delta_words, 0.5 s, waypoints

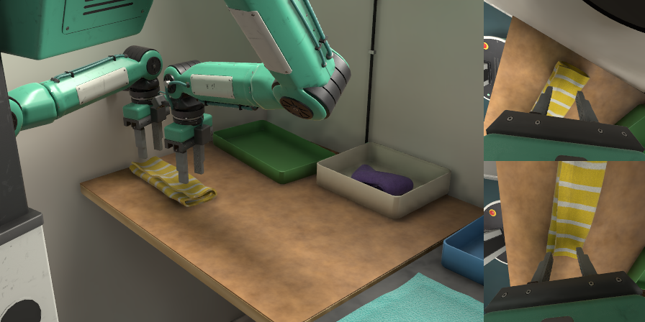R -121 573 1231, 0 100 0, 53 0 85, 46. L -227 573 1368, 1 100 0, 53 -1 85, 46. Base. Camera 639, -1 41 91, 100 2 0

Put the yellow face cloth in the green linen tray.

R left 6 down 34 near 5 tipaway 0 L left 7 down 34 near 5 B500500500
